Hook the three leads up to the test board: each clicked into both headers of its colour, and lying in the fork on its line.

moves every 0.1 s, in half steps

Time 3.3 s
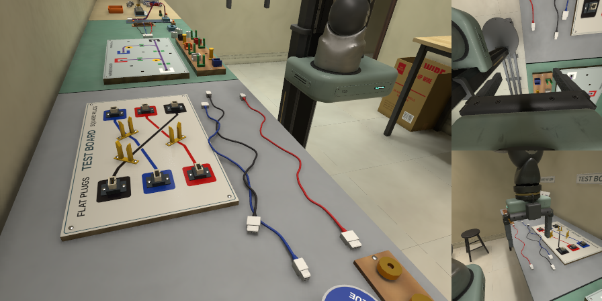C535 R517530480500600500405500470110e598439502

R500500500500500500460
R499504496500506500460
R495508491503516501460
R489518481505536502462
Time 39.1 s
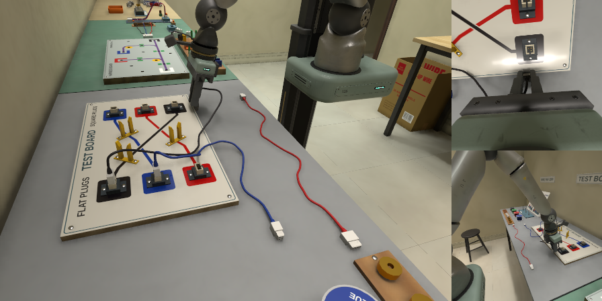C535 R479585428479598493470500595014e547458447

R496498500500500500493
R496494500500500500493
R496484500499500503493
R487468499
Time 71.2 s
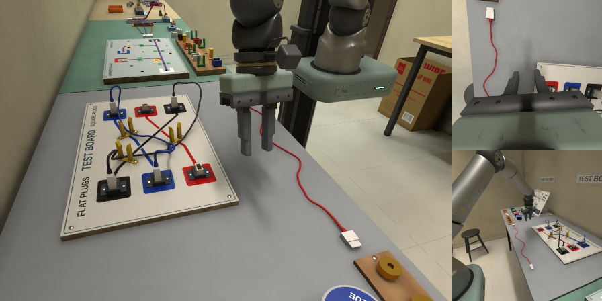C535 R517567345508596472410495457032e549467431

R607500438488516492500
R607502438490516491500
R598514442490514491500
R584530449491512493500
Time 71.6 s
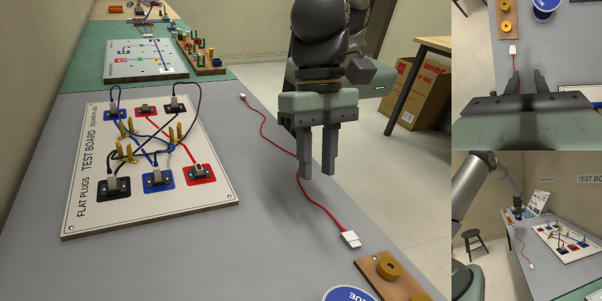C535 R540570332510593464405497468032e558466426

R569550461493512492500
R555560469493508494500
R536548478497506497500
R523532487497504499500
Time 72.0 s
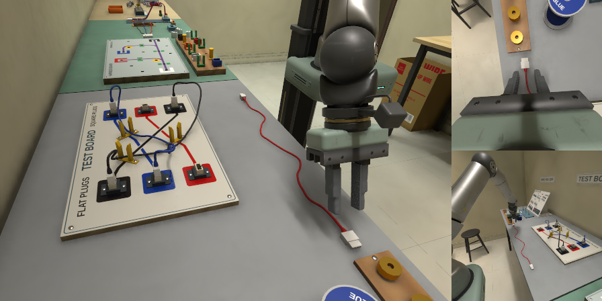C535 R550580325511591460404500474032e561471419

R511514494
hold
hold
hold
hold
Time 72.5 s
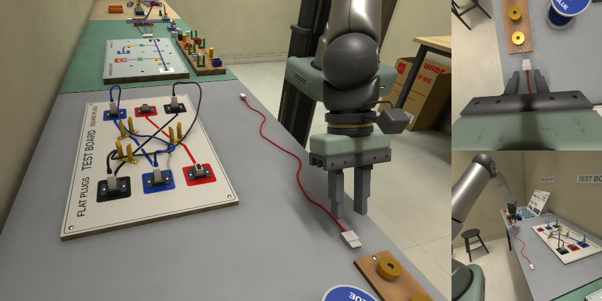C535 R551581325511591459403500474032e561472418

R502512495
R502526489
R503534484
R504532483
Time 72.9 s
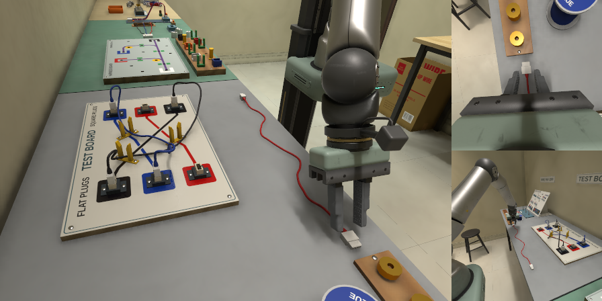C535 R551587322511591459403500474032e560475415

R506526487
R503518490
R500510496
hold
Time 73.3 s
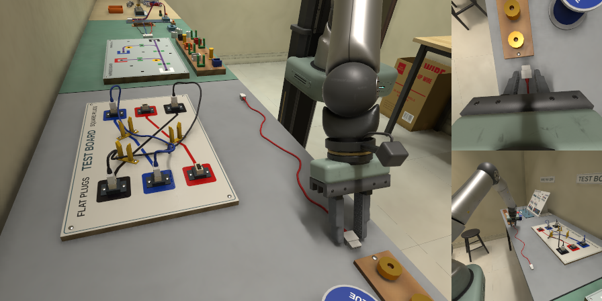C535 R552590321511591459403500474032e560479412

hold
R500500500499500498488
hold
hold
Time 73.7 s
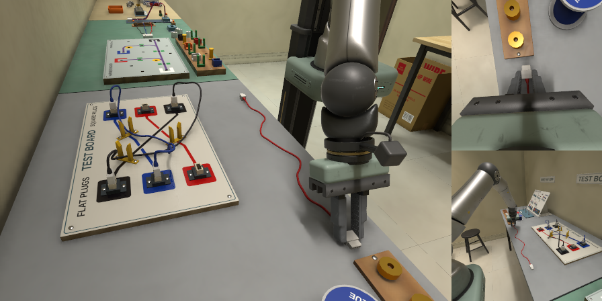C535 R552590321511590459403500474022e559479413

hold
R500498500
R498492501
R495484504503504497500
R482472513511516489500
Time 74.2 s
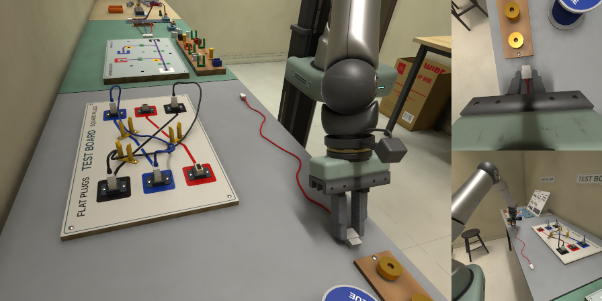C535 R552589321512591460403501475022e560478413

R467462525519530482500
R453470535526544473500
R442482543533554468500
R435494548539558468500
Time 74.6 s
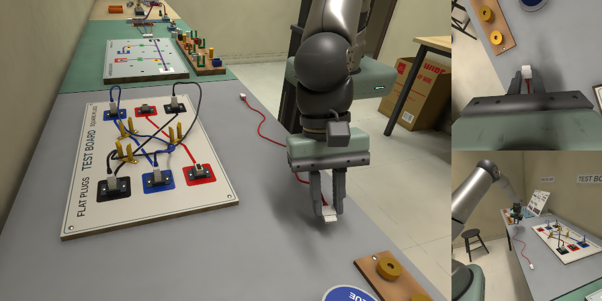C535 R542583328519594473403522508022e559477415

R435498548542562469500
R435502548543562473500
R433502549545560477500
R435500548546560481500
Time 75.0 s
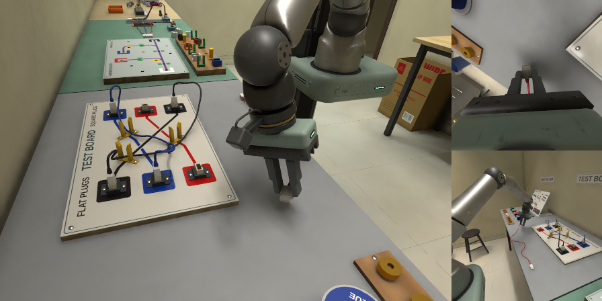C535 R527582339530595492424529559022e553485412

R437502547547558482500
R440502546548556486500
R443504543545552489500
R461504532534538494500
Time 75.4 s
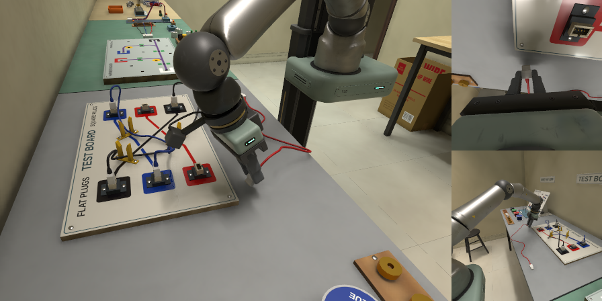C535 R514582349541591510460509591022e545500409

R475504520522522496500
R490504508510510498500
hold
R501500502
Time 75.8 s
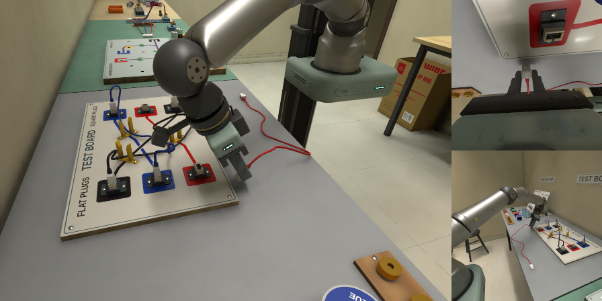C535 R511583352544589514470500595022e542505409

hold
hold
hold
R495508498499500503500
R489516498498500505500
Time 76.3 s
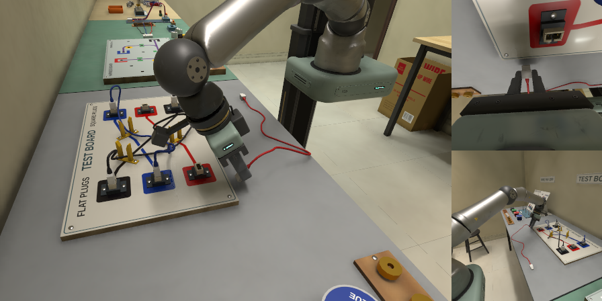C535 R510584352543589514470500595022e542505409

R486518497495500515500
R485512495491500527500
R490504495488500537500
R490502497486500544500
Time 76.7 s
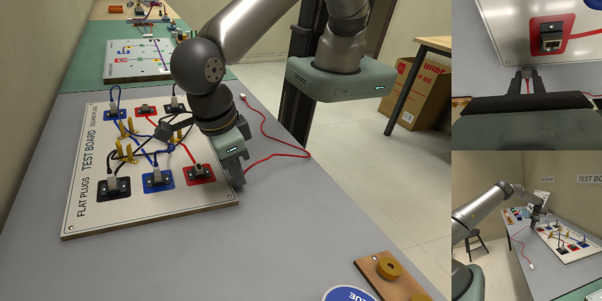C535 R508587351527596508470500595022e548496408

R491500499485500546497
R493498498485500546500
R493496498486500544500
R493496498488500541500
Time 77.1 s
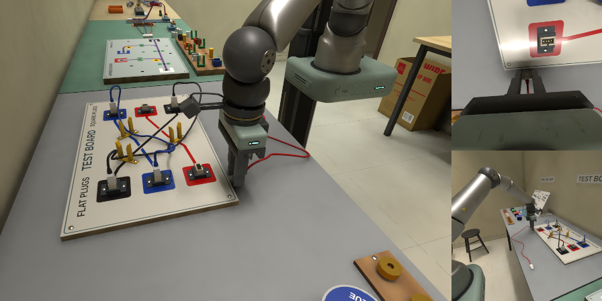C535 R507587351493600498469500595022e563482409

R490494497490500530500
R483492496493500515500
R480494493498500507500
R481496494
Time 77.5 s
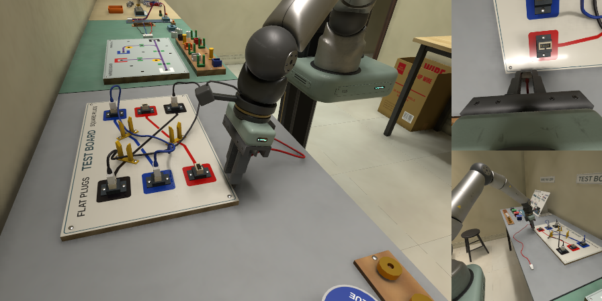C535 R504585350479598493470500595022e569479409

hold
R493500498
hold
hold
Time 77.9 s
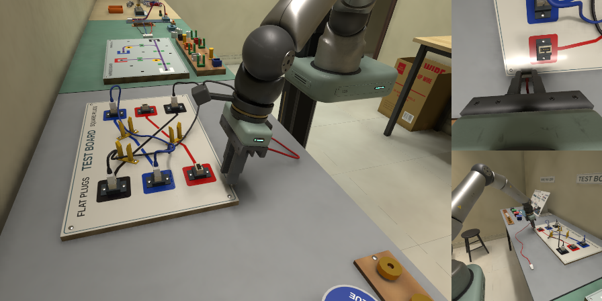C535 R503585350479597493470500595022e569479409

hold
R497494499500500500490
R496484501500500500490
R485466506499500498490
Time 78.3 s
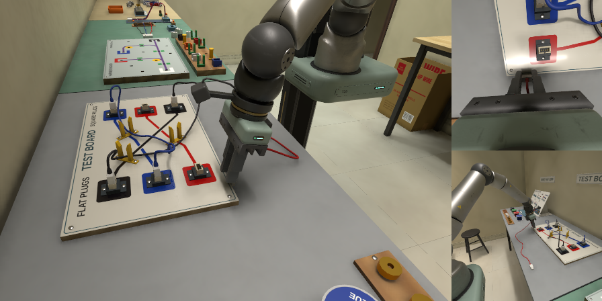C535 R503584350479597493470500595021e569478409

R467454510500500496500
R448460515504500492500
R434476518505500490500
R440496516503500490500
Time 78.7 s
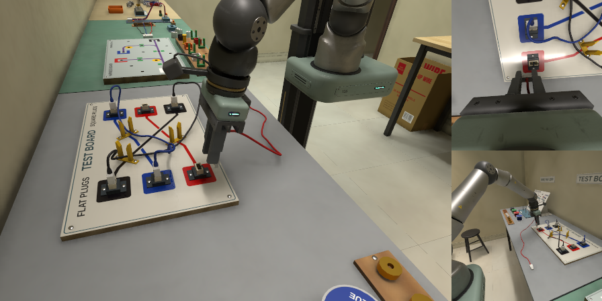C535 R492575353484599495470500595021e561478412

R457508512502500495500
R481512505501500497500
R494510502
R500506500
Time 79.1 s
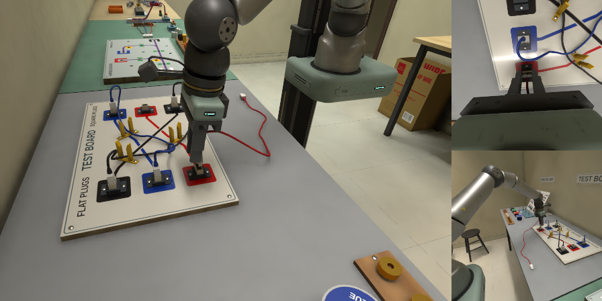C535 R486577355487599496470500595021e556482412

hold
hold
hold
hold
R500500500498500507500
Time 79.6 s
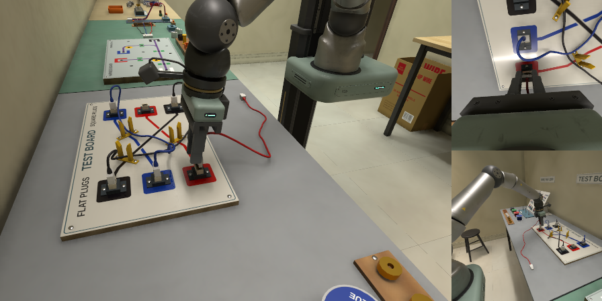C535 R486578355486599496470500595021e556482412

R500500500497500514500
R502502499495502510500
R500506500
R498510501500500500500
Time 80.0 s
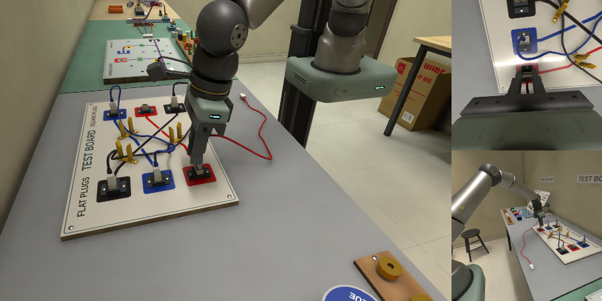C535 R486578355480598494471500596021e559480412

R501512502
R501520502
R503530501
R503536501
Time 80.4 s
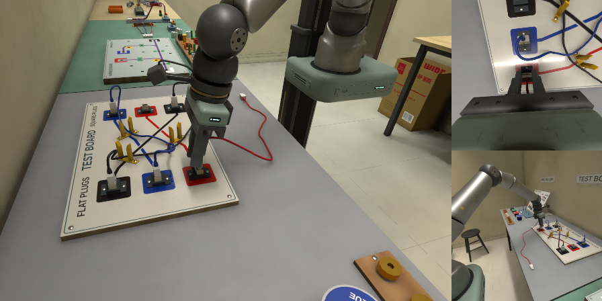C535 R486580355480598493470500595021e559481412

R505540502
R505540502
R505528502
R504518500
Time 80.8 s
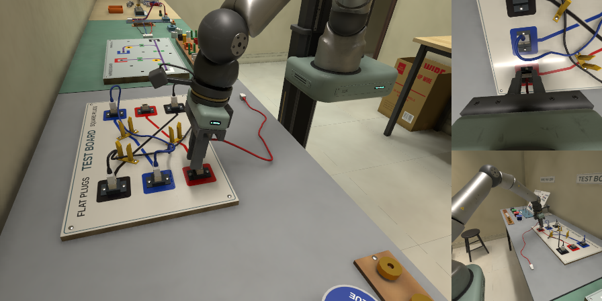C535 R486581355479597493470500595021e559481411

R503508501
R503504501
R503500501
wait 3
R502500499502500499510
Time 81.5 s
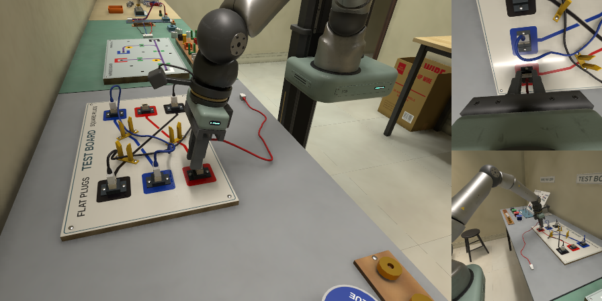C535 R486581355479598493470500595021e559481411

R502500499502500499505
hold
R499500503
R501494502
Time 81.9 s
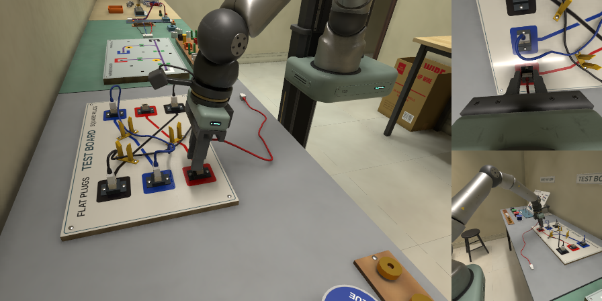C535 R487581355480598494470500595026e559481411

R503480501
R508462505
R513444512500504500500
R521444533502514499500
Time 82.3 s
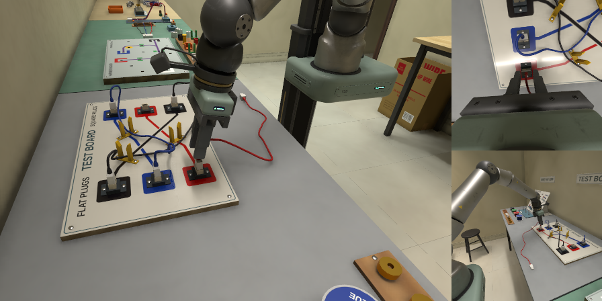C535 R488573356479598494471500596026e561476414

R524460559503530497500
R530480585505544496500
R533492605506552498500
R535498615506558500500
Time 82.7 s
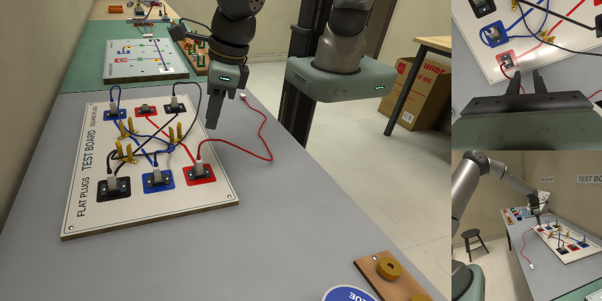C535 R495567374481598503501497600026e570466419

R534500618507560502500
R533502616510558503500
R532502614508556504500
R531500612508556505500
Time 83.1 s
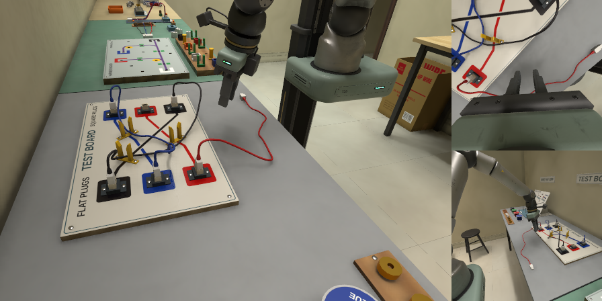C535 R502568399483597516544493590026e579459424

R533500616509558507500
R535502615511558511500
R533502616511558513500
R531508610509554514500
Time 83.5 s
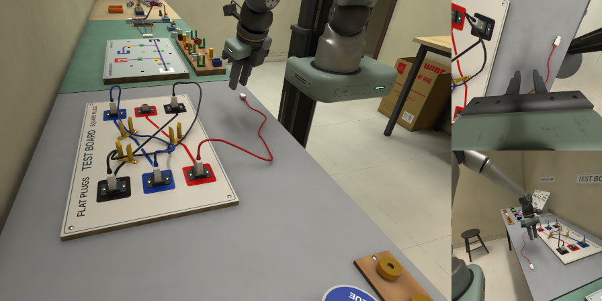C535 R510568424486595529578493562026e587456426

R529524600509548512500
R525540584509540512500
R519554568506532511500
R514554548505524509500
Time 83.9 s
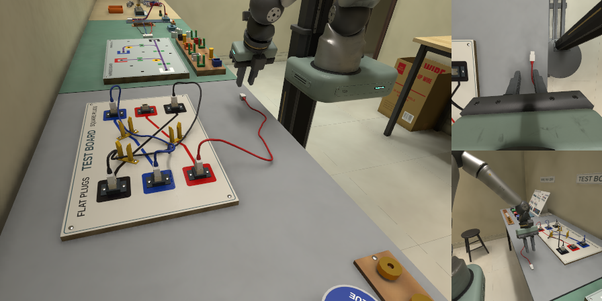C535 R516576443488592538594498534026e589460422

R508540531504516505500
R506522517503508503500
R503508507
R501502502500500500500
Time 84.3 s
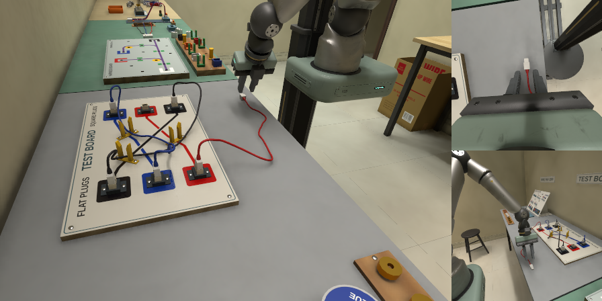C535 R517582448488590541596500527026e587464417

hold
hold
hold
R500512504
